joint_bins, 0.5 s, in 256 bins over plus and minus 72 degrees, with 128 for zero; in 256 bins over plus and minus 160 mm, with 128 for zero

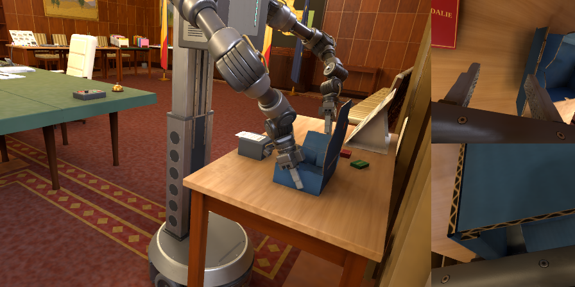R joints 58 21 -114 90 -28 -54 134, 499 -130 23, 51 4 -86, -8 100 -1, 9. L joints 54 56 -94 105 -31 -14 129, 451 258 111, 24 -46 -85, 7 -87 49, 60. Torso joints 897. Base. Camera 781 -1012 469, -55 76 -35, 79 61 7

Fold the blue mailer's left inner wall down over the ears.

128 128 128 128 127 128 128 15 115 114 132 114 146 139 123 139 128 128 128 128
